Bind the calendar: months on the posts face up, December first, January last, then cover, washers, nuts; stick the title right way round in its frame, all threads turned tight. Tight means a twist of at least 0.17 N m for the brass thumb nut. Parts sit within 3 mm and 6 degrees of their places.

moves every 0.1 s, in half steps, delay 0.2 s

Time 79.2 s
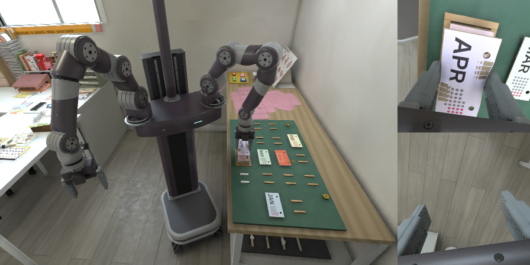C536 R393649374500600500594500533094e407537415 L548687467500600500599500490058e563562459

L502510500
L502514500
L500514502
L500518502
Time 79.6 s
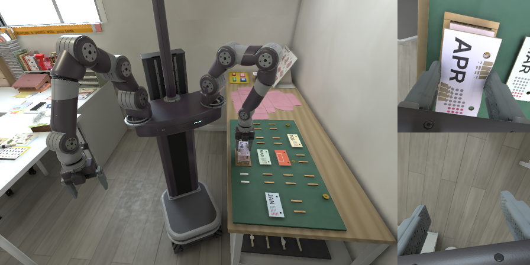C536 R392649374500600500594500533094e407537415 L548688467500600500599500490058e564564458

L500520502
L498516502
L498510502500500500514
L500504502
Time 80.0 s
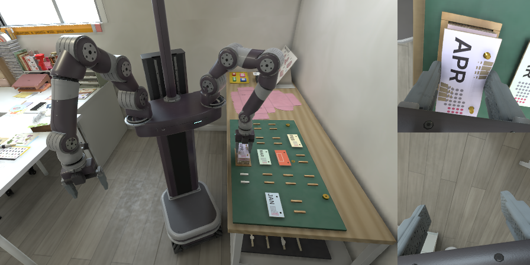C536 R393649374500600500594500533094e407537415 L549693467500600500599500490058e566569457

hold
hold
L498500500
hold
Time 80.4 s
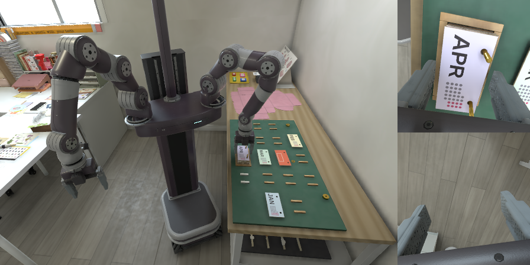C536 R393649374500600500594500533094e407537415 L549694467500600500599500490072e566569457

hold
L500498502
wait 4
L501500504
hold
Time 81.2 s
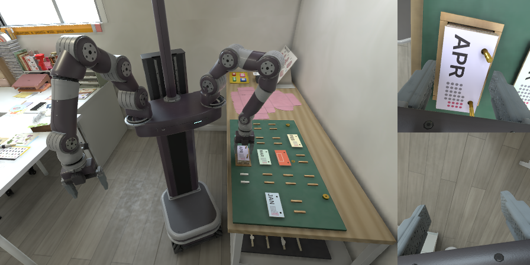C536 R393649374500600500594500533094e407537415 L548694467500600500599500490072e566569457

hold
hold
L498486500
L500470502
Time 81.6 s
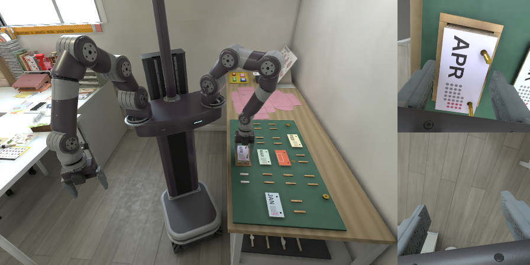C536 R393649374500600500594500533094e407537415 L549694467500600500599500490072e566570457

L511452502
L525444501
L553462500
L582488498
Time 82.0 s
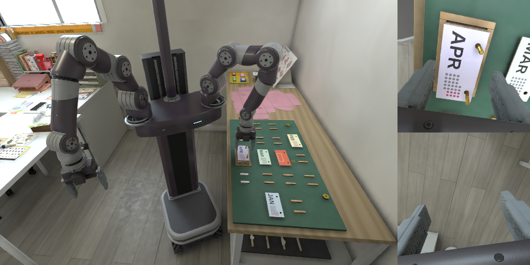C536 R393649374500600500594500533094e407537415 L551685467500600500599500490072e563559461

L594508497
L588518499
L567528499
L547534500
